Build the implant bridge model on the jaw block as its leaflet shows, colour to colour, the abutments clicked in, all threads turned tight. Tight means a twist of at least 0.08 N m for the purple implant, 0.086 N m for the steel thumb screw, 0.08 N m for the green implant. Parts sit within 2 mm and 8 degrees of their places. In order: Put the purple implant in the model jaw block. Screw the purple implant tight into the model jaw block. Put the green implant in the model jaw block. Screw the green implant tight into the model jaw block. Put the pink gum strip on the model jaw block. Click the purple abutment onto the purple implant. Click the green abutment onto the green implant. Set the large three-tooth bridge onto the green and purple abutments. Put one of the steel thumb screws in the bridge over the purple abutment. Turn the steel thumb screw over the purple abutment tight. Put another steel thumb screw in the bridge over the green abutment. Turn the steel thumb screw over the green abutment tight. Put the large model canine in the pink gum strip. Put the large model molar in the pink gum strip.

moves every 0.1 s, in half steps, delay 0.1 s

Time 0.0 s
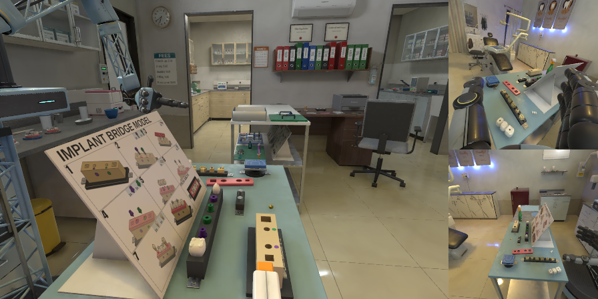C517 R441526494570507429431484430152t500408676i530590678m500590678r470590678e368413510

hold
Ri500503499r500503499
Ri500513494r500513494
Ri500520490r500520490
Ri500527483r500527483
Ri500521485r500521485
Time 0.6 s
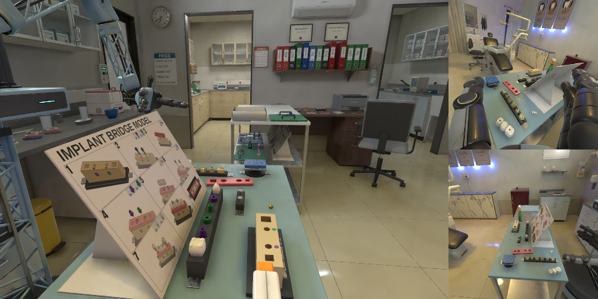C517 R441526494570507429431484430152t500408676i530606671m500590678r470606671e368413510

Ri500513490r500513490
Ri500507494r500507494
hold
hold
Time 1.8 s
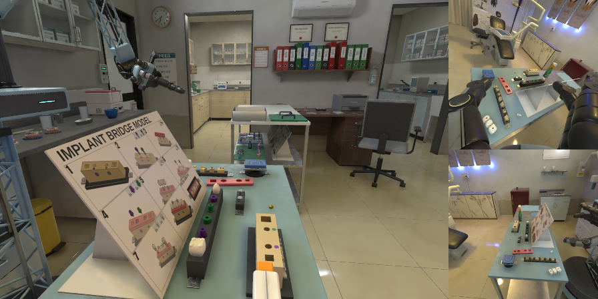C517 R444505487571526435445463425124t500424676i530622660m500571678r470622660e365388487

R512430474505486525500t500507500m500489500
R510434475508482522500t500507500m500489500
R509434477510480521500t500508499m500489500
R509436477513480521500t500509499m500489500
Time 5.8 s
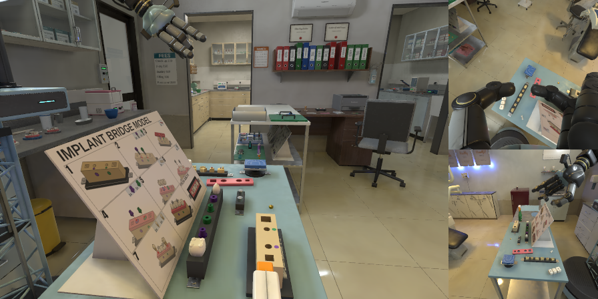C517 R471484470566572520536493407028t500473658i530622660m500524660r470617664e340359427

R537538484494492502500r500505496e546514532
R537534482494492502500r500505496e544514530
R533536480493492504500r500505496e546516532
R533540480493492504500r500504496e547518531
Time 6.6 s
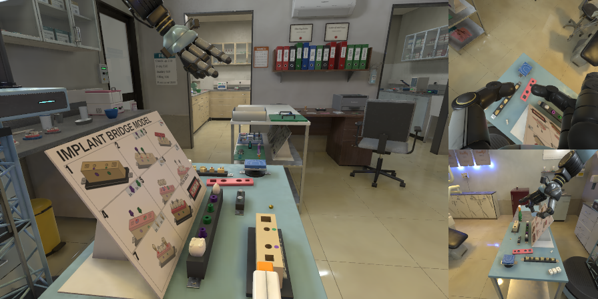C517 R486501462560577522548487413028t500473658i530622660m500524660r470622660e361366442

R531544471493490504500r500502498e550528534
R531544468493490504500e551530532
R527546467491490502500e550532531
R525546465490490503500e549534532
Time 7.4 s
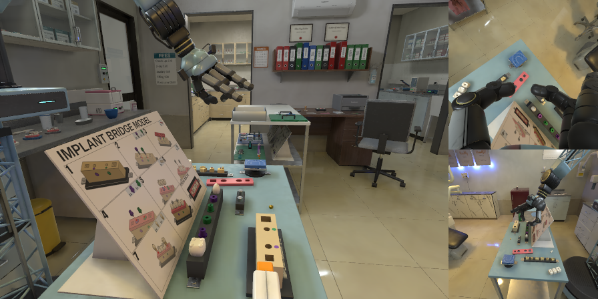C517 R497521447551583521562480425028t500473658i530622660m500524660r470625657e383380455

R516544460491488505500e544544530
R514542461491488505500e543544529
R510542460490488506500e542546527
R509540458490488506500e541546526
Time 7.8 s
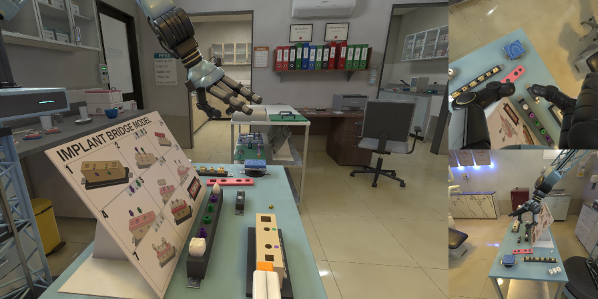C517 R501531439546587519570478432028t500473658i530622660m500524660r470625657e392389462

R509540458490488506500e541548526
R507540459490486506500e539550524
R506538461490486506500e538552523
R503536461491488508500e534550521
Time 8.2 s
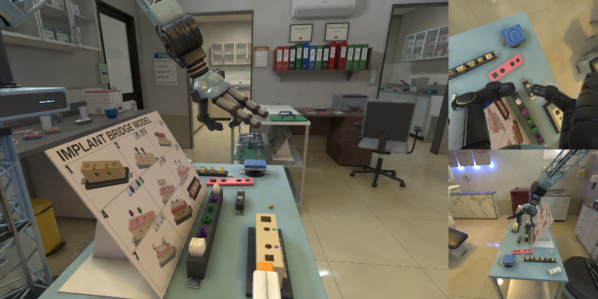C517 R502540430540590517578477442028t500473658i530622660m500524660r470625657e401400467

R502532462491488508500e533550520
R499532462491486508500e531552521
R499530462492486507500e530552519
R497530463491488508500e528552518
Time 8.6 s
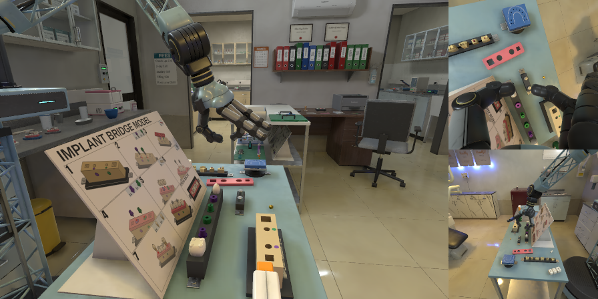C517 R502547422533593515585478452028t500473658i530622660m500524660r470625657e409411471

R497528466491488508500e527550516
R495526467491488508500e526550515
R493526467492488509500e525550513
R494524468492488509500e523550512
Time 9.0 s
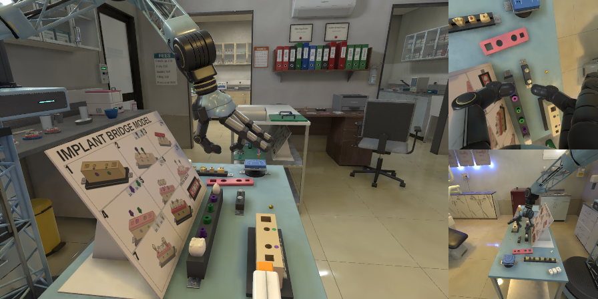C517 R501553414526596511590480461028t500473658i530622660m500524660r470625657e414422475

R494522471494488508500e520548511
R492520472494488508500e518544508
R492518472494490508500e516544510
R492516472494490508500e515542508
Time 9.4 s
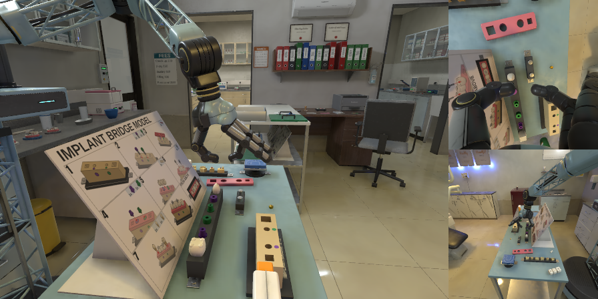C517 R500558408519598509594485470028t500473658i530622660m500524660r470625657e419432477

R492516475494490508500e514540507
R492516478494492508500e512542508
R493514480494492508500e512540508
R492512481497492508500e511536507
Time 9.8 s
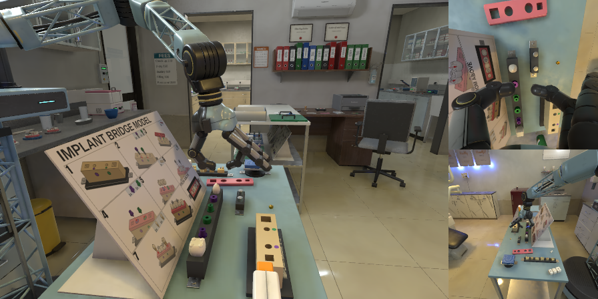C517 R498561403512599505597489478028t500473658i530622660m500524660r470625657e422441479

R492510481497492508500e510534505
R491510484495492507500e508530503
R494510487495494507500e505528506
R494506487497496505500e505526503
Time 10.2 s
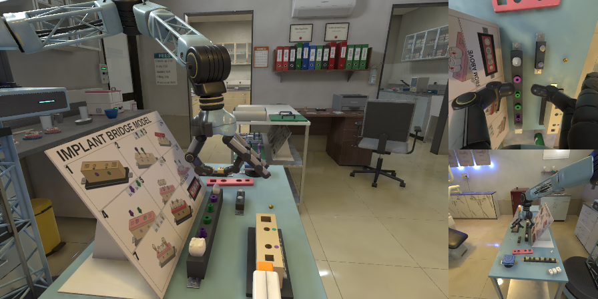C517 R496563399506600503599494484028t500473658i530622660m500524660r470625657e424448480

R494506487497496505500e505524503
R495506491498494504500e506520500
R496506493498494504500e504518502
R495506491e503518503
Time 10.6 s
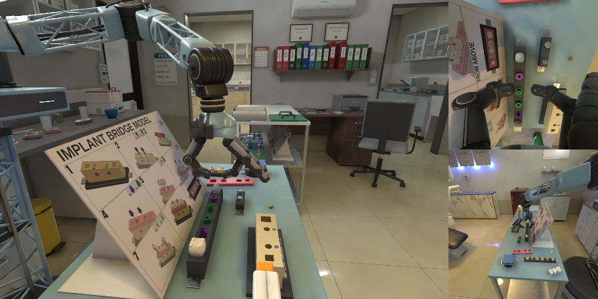C517 R495565397502600501599498488028t500473658i530622660m500524660r470625657e425453480

R496502493498498504500
R496502495
hold
hold
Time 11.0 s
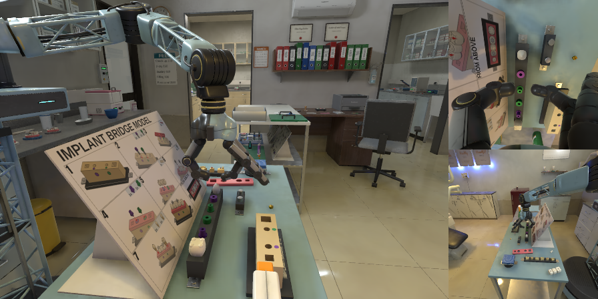C517 R494565396500600500599500489028t500473658i530622660m500524660r470625657e426456480

R499500498
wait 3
R495516504
R492532507e501522507
R494548505e502532509
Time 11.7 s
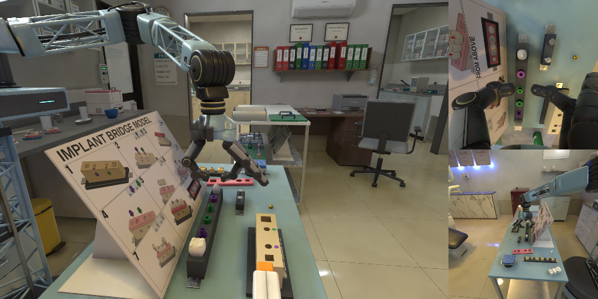C517 R493567396500600500599500489028t500473658i530622660m500524660r470625657e426456480

R498552504e507530499
R500546500e507526496
R499536498
R498518501
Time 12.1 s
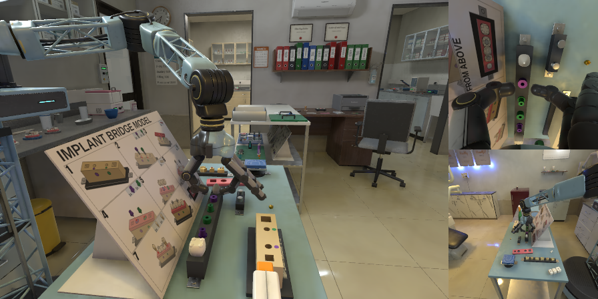C517 R493577396500600500599500489028t500473658i530622660m500524660r470625657e427463481

hold
R500500500
hold
Rt500502500i500503497m500498500
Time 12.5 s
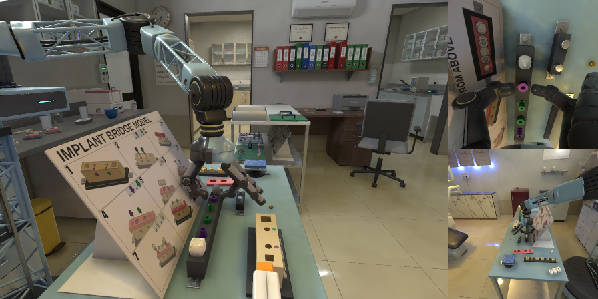C517 R493579397500600500599500489028t500473658i530622660m500524660r470625657e428464480

Rt500505500m500495500
R500500500m500495500
Rt500504500m500495500
Rt500503500m500495500
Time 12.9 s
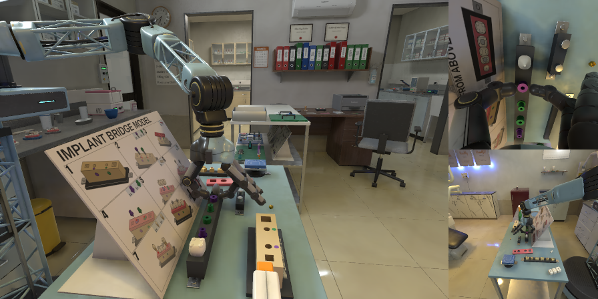C517 R493580397500600500599500489021t500477658i530621660m500521660r470625657e428464480

Rt500503500m500495500
Rt500499500m500498500
Rt500501498i500503497m500496497r500498502
Ri500501499r500494505
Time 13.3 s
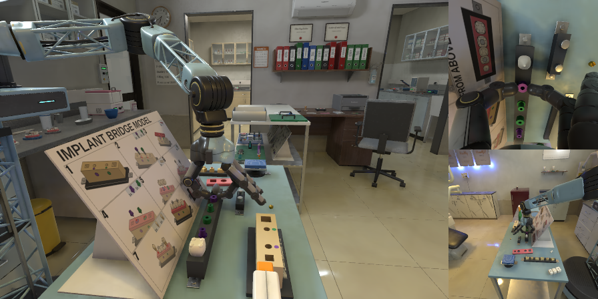C517 R493580397500600500599500489016t500478658i530621661m500517661r470625657e428464480

Rt500504498i500499500m500495498
Ri500499500r500495504
R500496500t500503499r500494504
R500476500i500503498r500494504
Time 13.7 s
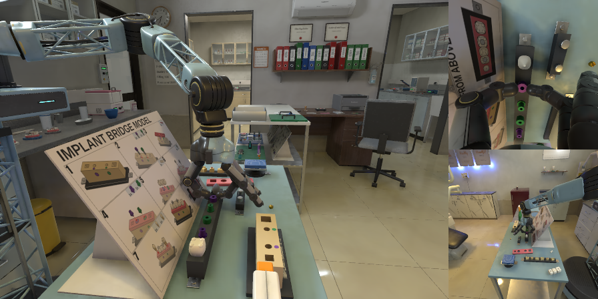C517 R493579397500600500599500489013t500479657i530615665m500516659r470619662e428464480

R500454497500498500500t500503499e493474504
R504440489499494498500t500504499i500504497m500495498r500498502e493468501
R512440474498490494500i500501499m500494498r500497502e498466491
R528448444496476483500t500505498i500499500m500493497r500495503e506466476
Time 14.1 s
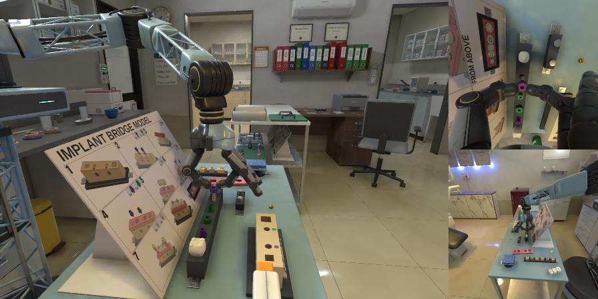C517 R493570395501600500600499492012t500480658i530617664m500515660r470613666e426459481

R541458415492460472500t500506497i500498501m500492496r500495503e516468457
R550472399488450476500i500495504m500491496r500495503e527482440
R558480392487446488500t500507497i500492505m500490495r500495503e537500423
R561488390489444499500i500493504m500489495r500495503e546518406
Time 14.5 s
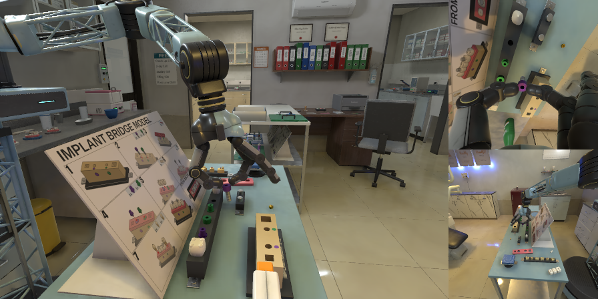C517 R503561377517598496596484523012t500480658i530614666m500515660r470607670e430453472

R559494391491446508500t500508496m500488494r500495503e550530389
R554502403496456517500i500493504r500495503e546540384
R547508420501466523500t500509495i500492505m500487493r500494503e539546382
R539512432503474521500i500492505r500494503e530542387
